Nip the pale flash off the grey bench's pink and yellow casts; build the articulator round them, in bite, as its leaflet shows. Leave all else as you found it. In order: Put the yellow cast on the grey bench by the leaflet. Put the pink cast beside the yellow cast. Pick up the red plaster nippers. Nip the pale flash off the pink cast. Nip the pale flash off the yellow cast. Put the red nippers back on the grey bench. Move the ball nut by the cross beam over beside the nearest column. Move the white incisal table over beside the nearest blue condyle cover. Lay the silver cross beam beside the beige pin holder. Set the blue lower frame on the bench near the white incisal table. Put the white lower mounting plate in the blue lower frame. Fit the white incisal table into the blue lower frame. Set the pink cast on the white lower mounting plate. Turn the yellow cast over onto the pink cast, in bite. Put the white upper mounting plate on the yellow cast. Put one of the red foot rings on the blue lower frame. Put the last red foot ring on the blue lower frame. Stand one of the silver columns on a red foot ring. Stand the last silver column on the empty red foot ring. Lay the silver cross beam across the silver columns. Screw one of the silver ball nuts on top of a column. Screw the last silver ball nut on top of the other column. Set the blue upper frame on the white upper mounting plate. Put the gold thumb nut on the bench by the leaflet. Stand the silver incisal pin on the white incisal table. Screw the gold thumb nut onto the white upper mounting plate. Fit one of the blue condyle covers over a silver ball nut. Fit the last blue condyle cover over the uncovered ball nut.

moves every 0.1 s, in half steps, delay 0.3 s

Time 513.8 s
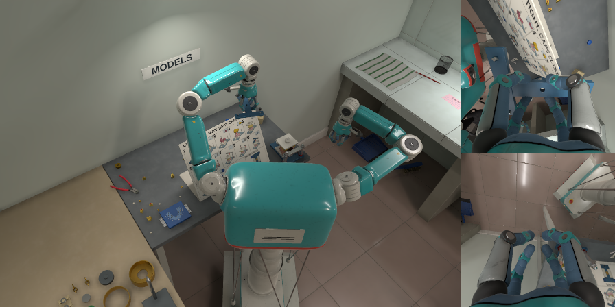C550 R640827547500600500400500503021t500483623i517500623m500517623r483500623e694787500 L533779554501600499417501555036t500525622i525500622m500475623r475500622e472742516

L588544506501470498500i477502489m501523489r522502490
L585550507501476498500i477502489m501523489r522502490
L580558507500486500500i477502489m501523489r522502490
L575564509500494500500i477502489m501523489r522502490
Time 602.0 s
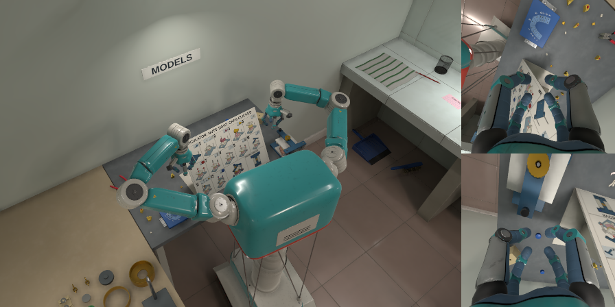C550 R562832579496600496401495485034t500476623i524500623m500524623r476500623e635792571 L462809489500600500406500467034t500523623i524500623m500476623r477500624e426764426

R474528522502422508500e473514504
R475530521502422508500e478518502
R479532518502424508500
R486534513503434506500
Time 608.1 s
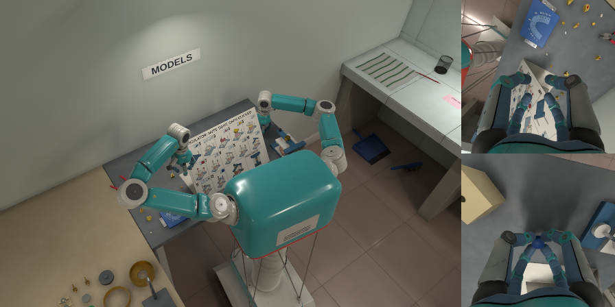C550 R554855592500600500499501400016t500485622i515500621m500515621r485500621e624806573 L462809489500600500406500467034t500523623i524500623m500476623r477500624e426763426

R563426450500502500500
R571438445
R575448441500502500500
R579458438
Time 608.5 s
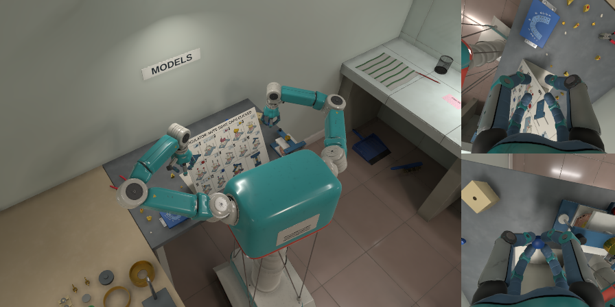C550 R563837584500600501498501400016t500485622i515500621m500515621r485500621e632796572 L462810489500600500406500467034t500523623i524500623m500476623r477500624e426763426

R582468437498502499500
R583480434e585470452
R583490435
R572504443500502500500
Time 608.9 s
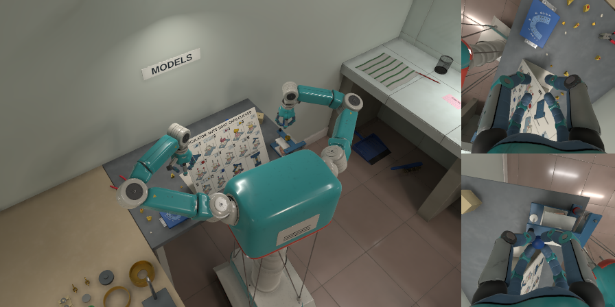C550 R580827571500600501496501400016t500485622i515500621m500515621r485500621e649790567 L462809489500600500406500467034t500523623i524500623m500476623r477500624e426763426

R559518454
R539526469
R523526483
R511520492
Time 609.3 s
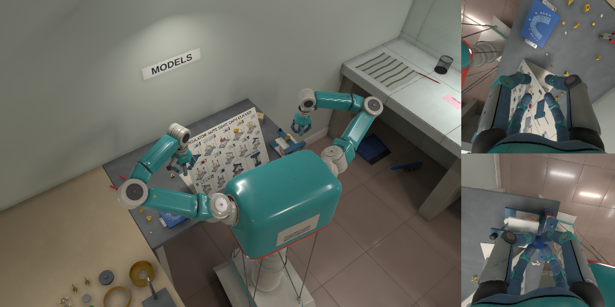C550 R598827557500600501495501400016t500485622i515500621m500515621r485500621e670783552 L462809489500600500406500467034t500523623i524500623m500476623r477500624e426763426

R504512497
hold
hold
hold
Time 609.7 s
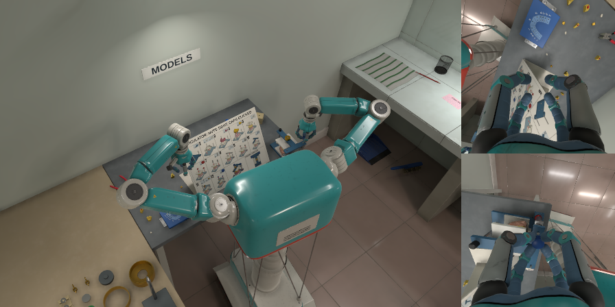C550 R601832555500600501495501400016t500485622i515500621m500515621r485500621e674783549 L462809489500600500406500467034t500523623i524500623m500476623r477500624e426763426

hold
Rt500504498
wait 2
R499504497
R499512497
R500518500
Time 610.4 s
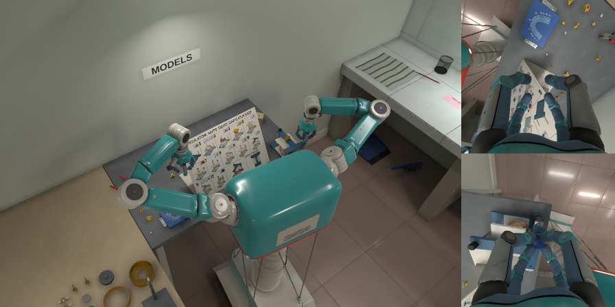C550 R601832555500600501495501400016t500485622i515500621m500515621r485500621e674783549 L462809489500600500406500467034t500523623i524500623m500476623r477500624e426763426

R500518500
R501516498
R501512498
R501508498
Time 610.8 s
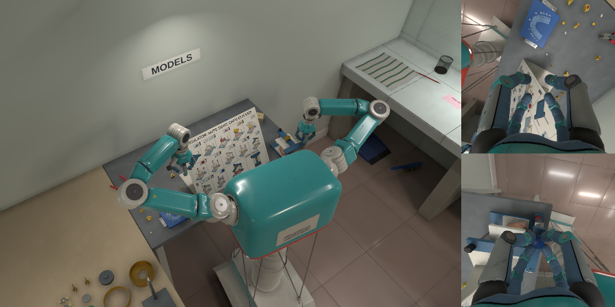C550 R601835555500600501495501400016t500485622i515500621m500515621r485500621e674784549 L462809489500600500406500467034t500523623i524500623m500476623r477500624e426763426

R500504500
hold
hold
R500498500
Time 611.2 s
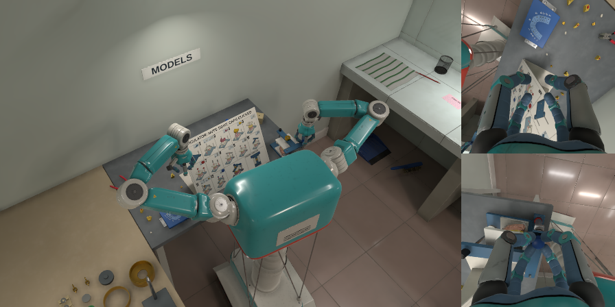C550 R601838555500600501495501400016t500485622i515500621m500515621r485500621e674785550 L462809489500600500406500467034t500523623i524500623m500476623r477500624e426763426

hold
Ri496500498m500497499r504500498
Rt500501500i499500500m500499500r501500500
Rt500499500i501500500m500501500r499500500
hold
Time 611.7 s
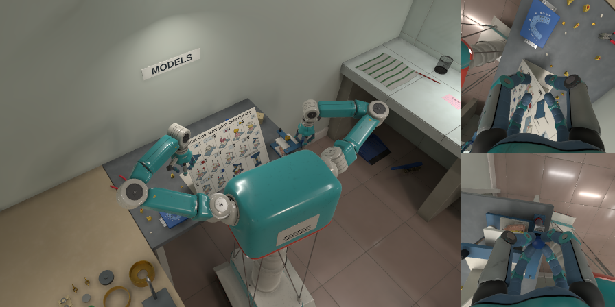C550 R601838555500600501495501400016t500486621i515500621m500515621r485500621e674786550 L462809489500600500406500467034t500523623i524500623m500476623r477500624e426763426

R501496498
R501492498
R501486498
R500480500
R500480500
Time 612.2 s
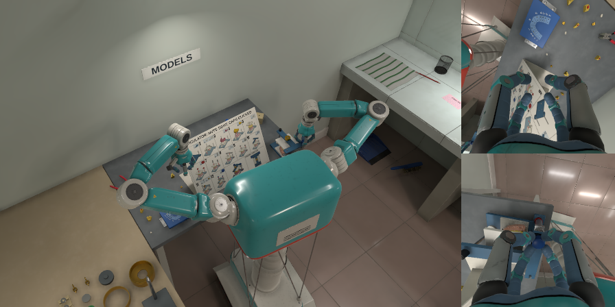C550 R601838555500600501495501400019t500484622i516500622m500516621r484500621e674785550 L462809489500600500406500467034t500523623i524500623m500476623r477500624e426763426

R501488498
hold
Rt500501500
hold
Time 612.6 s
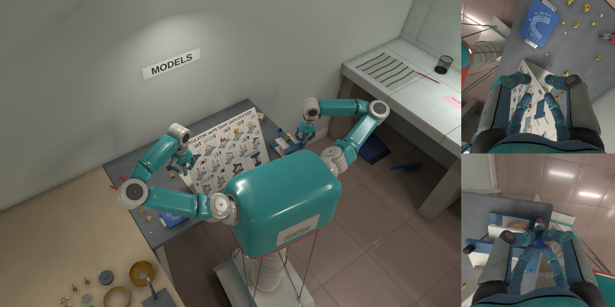C550 R601835555500600501495501400019t500484622i516500622m500516621r484500621e674784550 L462809489500600500406500467034t500523623i524500623m500476623r477500624e426763426

Rt500501502i499500502m500499502r500500502
Rt500497502r501500502
Rt500497501i497500501m500498501r502500501
Ri495500500m500495500r505500500
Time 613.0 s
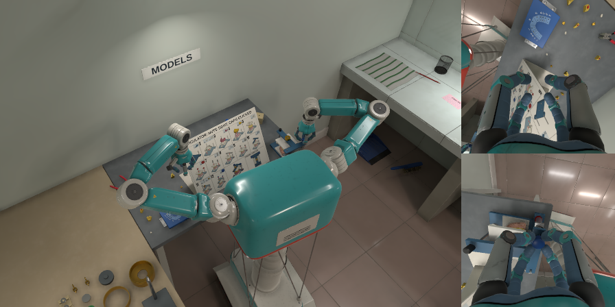C550 R601835555500600501495501400018t500485622i516500622m500517622r484500621e674784550 L462809489500600500406500467034t500523623i524500623m500476623r477500624e426763426

Ri494500500m500494500r503500500
Rt500507497i491500496m500492496r508500496
Rt500519490i474500482m500475483r526500483
Rt500528481i462500466m500464467r538500467
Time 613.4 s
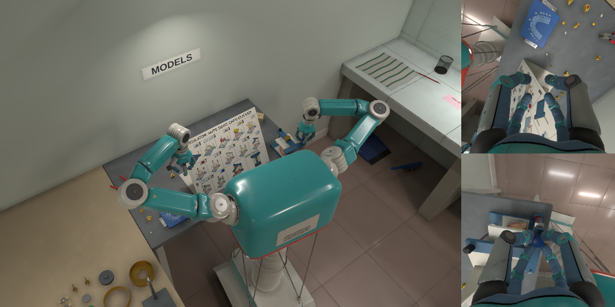C550 R601835555500600501495501400020t500482623i515500624m500515624r484500624e674784550 L462809489500600500406500467034t500523623i524500623m500476623r477500624e426763426

Rt500529478i460500460m500461462r540500461
Ri461500462m500462463
hold
Rr539500463
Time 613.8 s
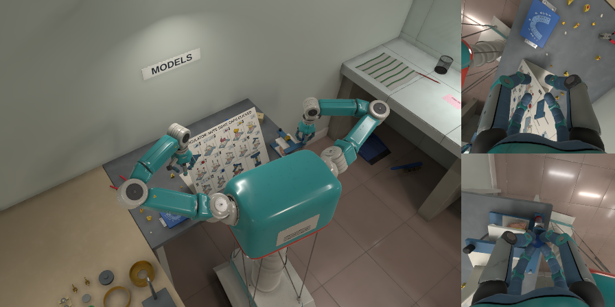C550 R601835555500600501495501400013t500486622i512500623m500512622r486500623e674784550 L462809489500600500406500467034t500523623i524500623m500476623r477500624e426763426

hold
R501500498
R500504500
R500506500
R501508498
R501508498
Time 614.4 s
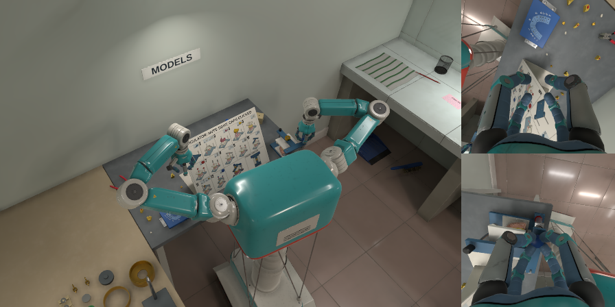C550 R601835555500600501495501400013t500486622i512500623m500512622r486500622e674784550 L462809489500600500406500467034t500523623i524500623m500476623r477500624e426763426

R501508498
R500508500
R499508502
R499506502
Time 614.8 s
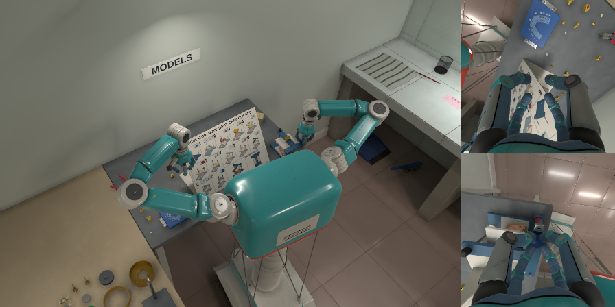C550 R601837555500600501495501400013t500486621i512500623m500512622r486500622e674785550 L462809489500600500406500467034t500523623i524500623m500476623r477500624e426763426

hold
R499506502i461501462m500463465r539501463
hold
hold
R499510502
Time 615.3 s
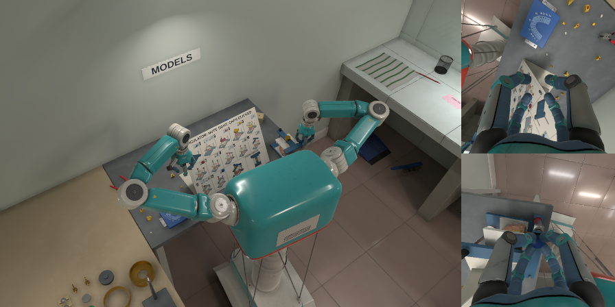C550 R601838555500600501495501400012t500487621i512500623m500512622r486500622e674786550 L462809489500600500406500467034t500523623i524500623m500476623r477500624e426763426

R499514502
hold
Rm500462464
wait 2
R499514502
R499518502
hold
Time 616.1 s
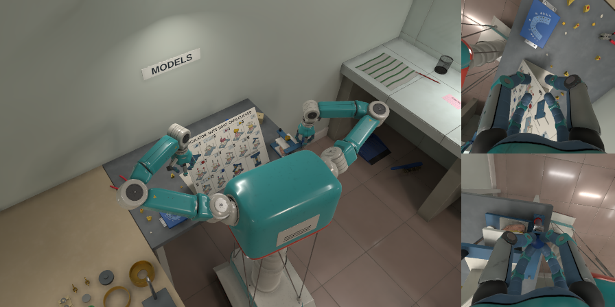C550 R601839555500600501495501400012t500487621i512500622m500512622r486500622e674786550 L462809489500600500406500467034t500523623i524500623m500476623r477500624e426763426

hold
R499510502t500515491i476500484m500477485r524500485
R499502502t500499500i499500500m500499500r501500500
R499500502t500499500i501500500m500501500r499500500
R499500502t500498500i502500500m500502500r498500500
Rt500497499i502500499m500502499r497500499
Rt500493501i508500500m500507500r494500500
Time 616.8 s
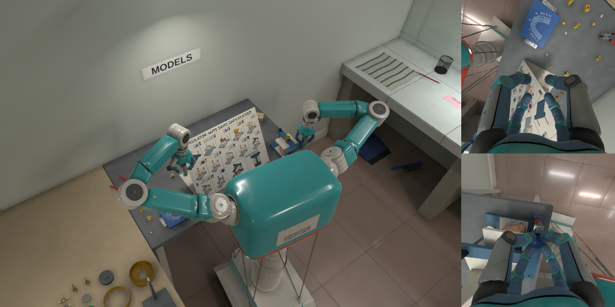C550 R601838555500600501495501400014t500486621i513500623m500513622r486500622e674786550 L462810489500600500406500467034t500523623i524500623m500476623r477500624e426763426

R499498502t500493501i509500500m500508500r492500500
R500494500t500496502i510500501m500509501r494500501
R501486498i506500500m500505501r495500501
R501478498t500499501i501500501m500501501r499500501
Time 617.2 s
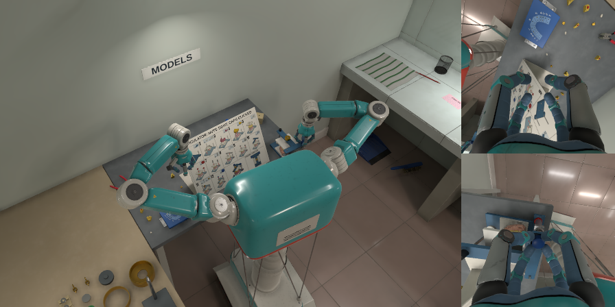C550 R601839555500600501495501400022t500482621i517500622m500517622r482500622e674786550 L462809489500600500406500467034t500523623i524500623m500476623r477500624e426763426

R501474498i499500500
R501476498i498500500
R500482500
R500490500
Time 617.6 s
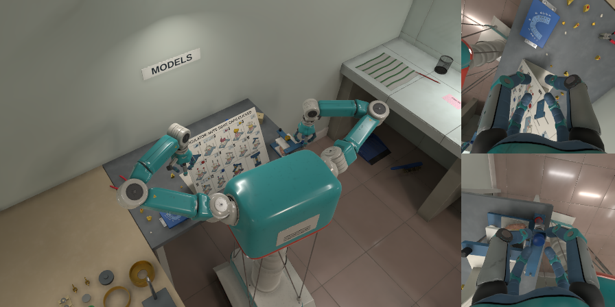C550 R601836555500600501495501400034t500477623i525500623m500524623r476500623e674785550 L462809489500600500406500467034t500523623i524500623m500476623r477500624e426763426

hold
hold
hold
R494490511500506500500
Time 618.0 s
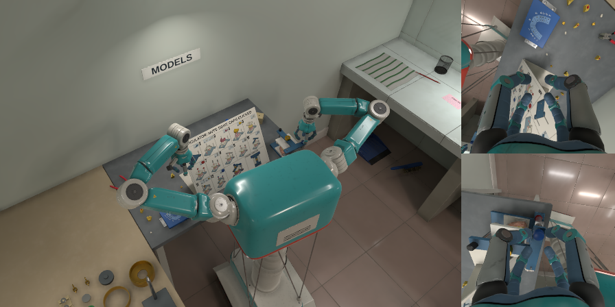C550 R601833555500600501495501400033t500477623i524500623m500524623r477500623e673784550 L462809489500600500406500467034t500523623i524500623m500476623r477500624e426763426

R488486527500514500500
R479492548500520500500
R472500564500526500500e467514532
R466508575500530500500e458516536
R463512582500534500500
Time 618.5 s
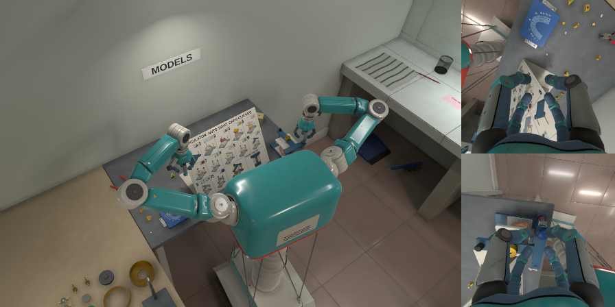C550 R600831558500600501490501400033t500477623i524500623m500524623r477500623e672784551 L462809489500600500406500467034t500523623i524500623m500476623r477500624e426763426

R461516586502534501500
R462516587503534499500
R462518587501536498500
R461518586500536500500
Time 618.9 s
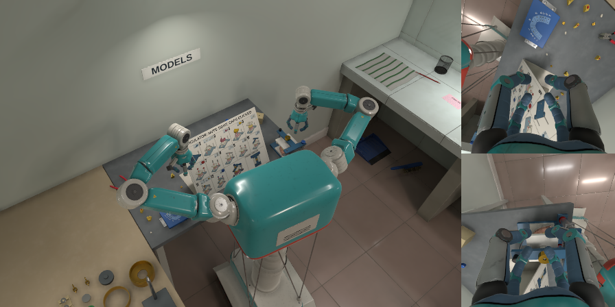C550 R592833574500600500468500405033t500477623i524500623m500524623r477500623e663789559 L462810489500600500406500467034t500523623i524500623m500476623r477500624e426763426

R461520586502534501500
R463520585502534501500
R463522585502536501500
R463520582502534501500
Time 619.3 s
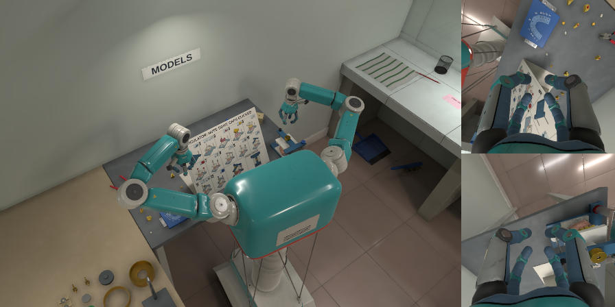C550 R584837593501600500445500417033t500477623i524500623m500524623r477500623e650794567 L462809489500600500406500467034t500523623i524500623m500476623r477500624e426763426

R467518573502530501500
R473514563502526501500
R480512546502520501500
R485508533501514498500
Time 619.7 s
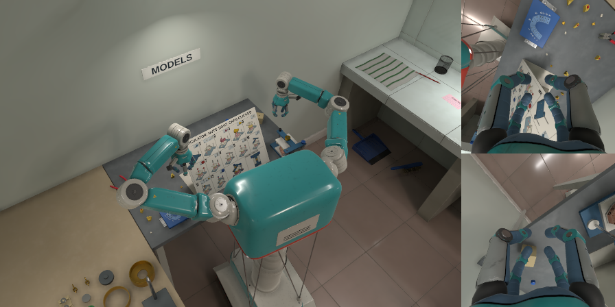C550 R575843612500600500425500434033t500477623i524500623m500524623r477500623e635798571 L462809489500600500406500467034t500523623i524500623m500476623r477500624e426763426

R491504520501508498500
R494500511502504501500
R498498504502502501500
hold
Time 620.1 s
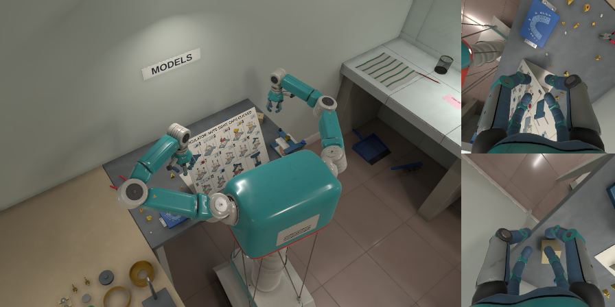C550 R570846624501600500415501447033t500477623i524500623m500524623r477500623e620799573 L462809489500600500406500467034t500523623i524500623m500476623r477500624e426763426

hold
hold
R503496499
R503494499
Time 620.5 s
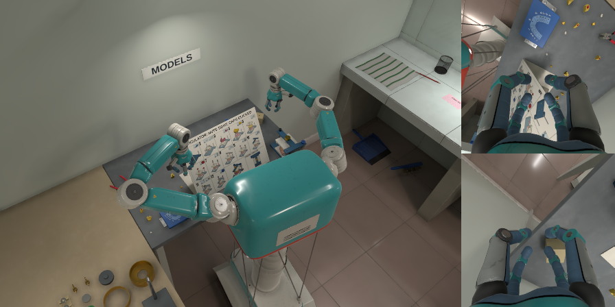C550 R569846625501600500414501448033t500477623i524500623m500524623r477500623e620799573 L462809489500600500406500467034t500523623i524500623m500476623r477500624e426763426

hold
hold
hold
B500500504
B500500515
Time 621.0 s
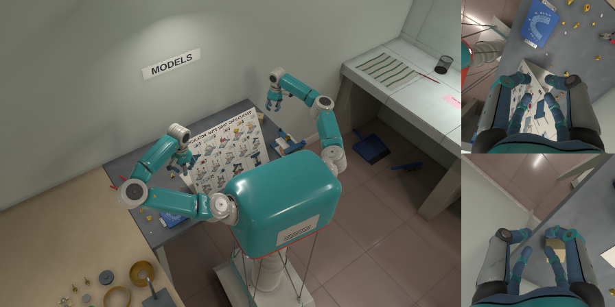C550 R569846625501600500415501448033t500477623i524500623m500524623r477500623e620799573 L462809489500600500406500467034t500523623i524500623m500476623r477500624e426763426

B500500531
R497496496 B500501547
L500498496 B500502558
R496498500 B500504565
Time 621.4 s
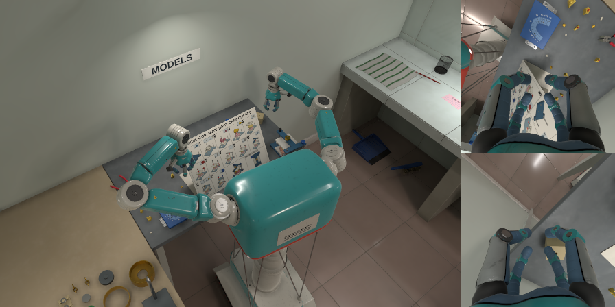C550 R565846626500600500416501446033t500477623i524500623m500524623r477500623e619799574 L461810487500600500407500464034t500523623i524500623m500476623r477500624e427763424

L498498499 B500506568
B500508566
B500511560
B500513551
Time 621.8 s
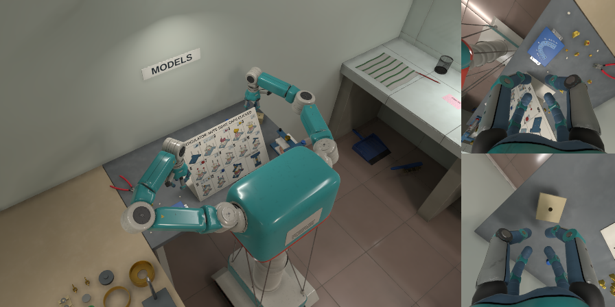C550 R536846624500600500427501432033t500477623i524500623m500524623r477500623e599799582 L458809469500600500414500448034t500523623i524500623m500476623r477500624e434764403

B500515538
B501517523
R504498500
hold
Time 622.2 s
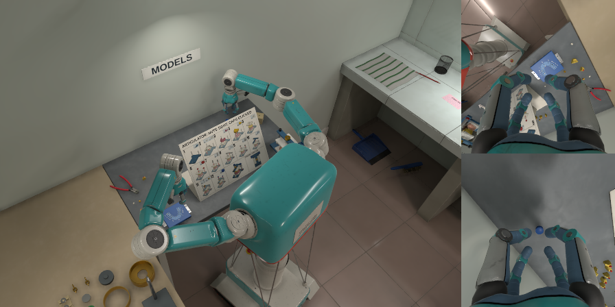C550 R508846618500600501439501420033t500477623i524500623m500524623r477500623e576799588 L458809452500600500424500435034t500523623i524500623m500476623r477500624e447764382

L503496499
hold
hold
hold
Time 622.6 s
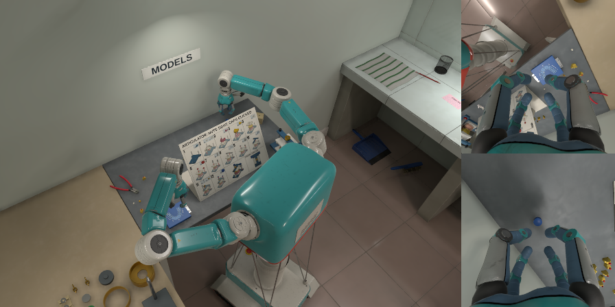C550 R505846617500600501442501419033t500477623i524500623m500524623r477500623e572799589 L459809449500600500426500433034t500523623i524500623m500476623r477500624e451764377

R503496499
hold
hold
R504510500 B500500500
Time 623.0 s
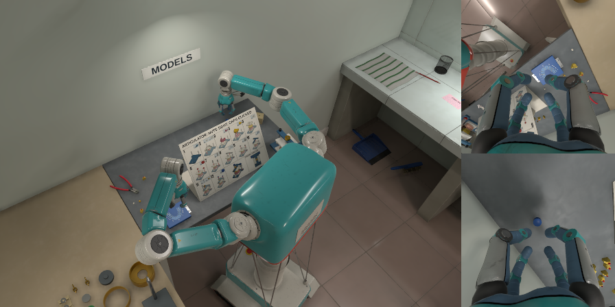C550 R505846616500600501442501419033t500477623i524500623m500524623r477500623e572799588 L459809449500600500426500433034t500523623i524500623m500476623r477500624e451764377

R506526501
R508536498
R509544505 L499498502
R506548506 L497500505
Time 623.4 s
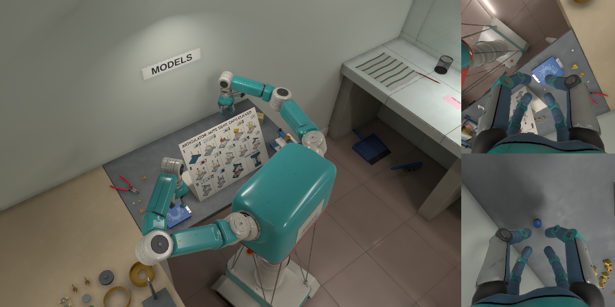C550 R505848616500600500442501418033t500477623i524500623m500524623r477500623e573800588 L460810448500600500426500432034t500523623i524500623m500476623r477500624e452763376

R508542502499502502500
R506534497
R501528498
R498520499
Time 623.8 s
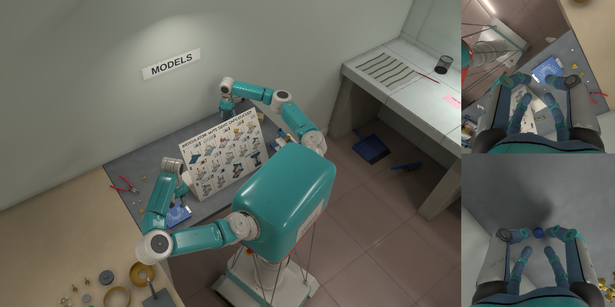C550 R507858617500600500442500419033t500477623i524500623m500524623r477500623e574805589 L459810449500600500426500432034t500523623i523500623m500476623r477500624e452764377

R498512499500498500500
hold
R499504497 L502496496
hold
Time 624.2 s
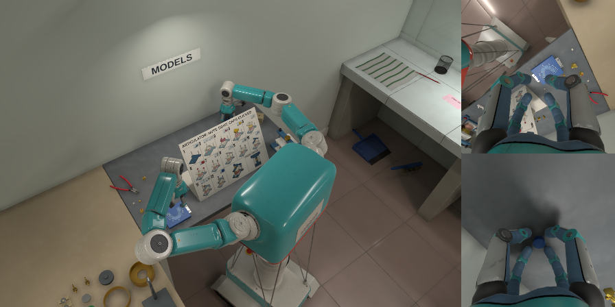C550 R507863617500600500441500419033t500477623i524500623m500523623r477500623e574808589 L459810449500600500426500433034t500523623i524500623m500476623r477500624e451763377

Rr499500500
Rt500504500i496500500m500496500r504500500
Rt500505500i495500500m500495500
Rt500505500i495500500m500495500r505500500
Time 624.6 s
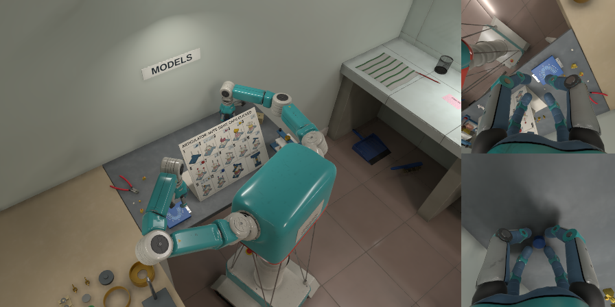C550 R507863617500600500442500419033t500477623i524500623m500523623r477500623e574808589 L459809449500600500426500433034t500523623i524500623m500476623r477500624e451764377

Rt500505500i495500500m500495500r505500500
Rt500505500i495500500m500495500r505500500
Rt500506500i495500500m500495500r505500500
Rt500506500i495500500m500495500r505500500
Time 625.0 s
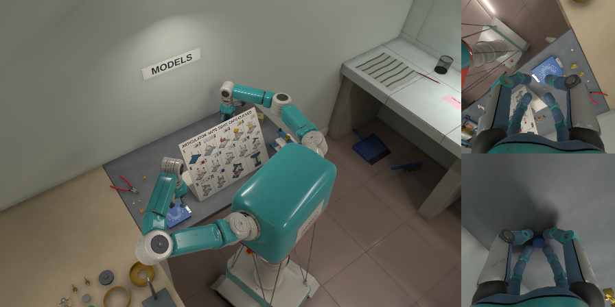C550 R507863617500600500442500419025t500481623i519500623m500519623r481500623e574808589 L459809449500600500426500433034t500523623i524500623m500476623r477500624e451764377

Rt500506500i499500500m500494500r501500500
Rt500503498i495500498m500495498r505500498
Rt500506496i490500495m500490495r510500495
Rt500507495i488500494m500489493r511500494
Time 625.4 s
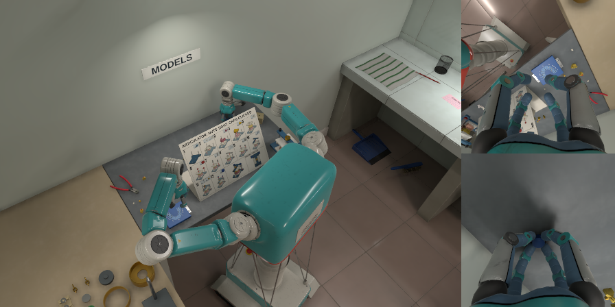C550 R507863617499600500442500419017t500485624i516500624m500516624r485500624e574808589 L459809449500600500426500433034t500523623i524500623m500476623r477500624e451764377

Rm500490494
Ri490500495m500490495
hold
hold
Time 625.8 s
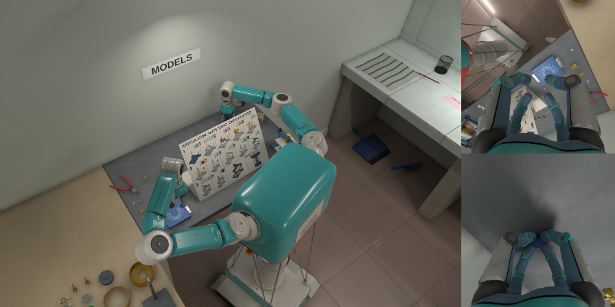C550 R507863617499600500442500419015t500486623i514500623m500515623r486500623e574808589 L459809449500600500426500433034t500523623i524500623m500476623r477500624e451764377

R504488500
R508472498
R515450497500498500500
R528436495
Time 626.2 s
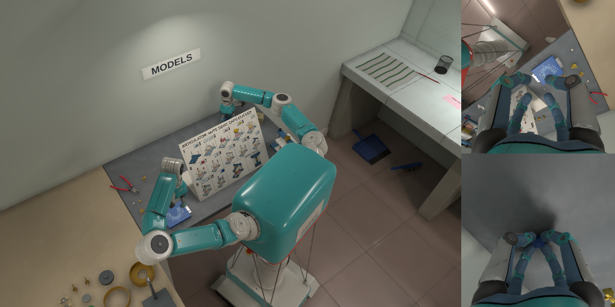C550 R507863617500600500442500419015t500486623i514500623m500515623r486500623e574808589 L459809449500600500426500433034t500523623i524500623m500476623r477500624e451764377

R548428492500496500500
R564428487500496500500e571464520
R575434479500496500500e586464517 L503498499
R580440473500496500500e584468513
